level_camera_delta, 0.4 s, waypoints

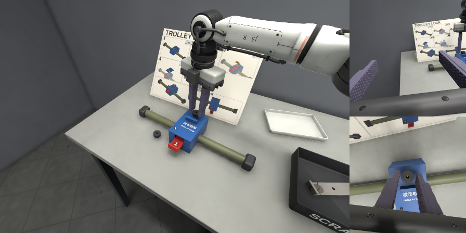R 76 356 415, 0 100 0, 64 0 -77, 34. L -430 196 253, 54 7 84, 84 -3 -54, 128. Base. Camera 1252, 0 68 73, 100 0 0

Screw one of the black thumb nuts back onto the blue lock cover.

R500496500500391500500 L500500500 B500500500
